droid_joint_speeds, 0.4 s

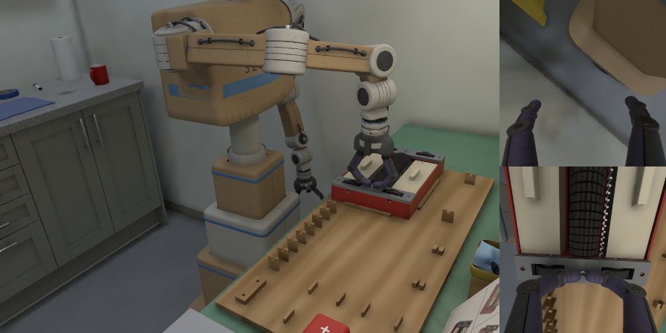R joints 92 2 -107 58 -76 10 150, 464 -131 889, 0 0 -100, 100 -6 0, 4, tips 0 -11 130, 0 10 130. L joints -17 12 -16 39 -4 -14 61, 47 333 463, 9 0 -100, -76 -65 -6, 126, tips 0 75 146, 0 -74 147. Torso joints 529. Base. Camera 754 -1030 1409, -53 73 -43, 83 55 -9

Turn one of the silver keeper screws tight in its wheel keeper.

[0.00, 0.00, 0.00, 0.00, 0.00, 0.00, 0.00, 0.90, 0.000, -0.005, 0.000, 0.000, 0.005, 0.000, 0.00, 0.00, 0.00, 0.00, 0.00, 0.00, 0.00, 0.00, 0.000, 0.000, 0.000, 0.000, 0.000, 0.000, 0.000, 0.000, 0.000, 0.000]
